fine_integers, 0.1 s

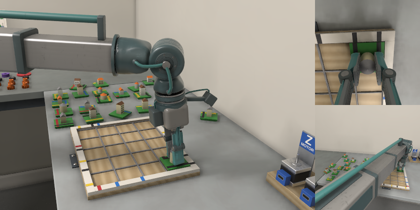R 779 -311 39, 12 0 -99, 1 -100 0, 22. Base. Camera 522 -851 404, 34 86 -38, 93 -35 2
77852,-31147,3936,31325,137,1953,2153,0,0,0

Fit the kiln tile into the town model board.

77963,-31235,3636,31326,138,1950,0,-15,2,0
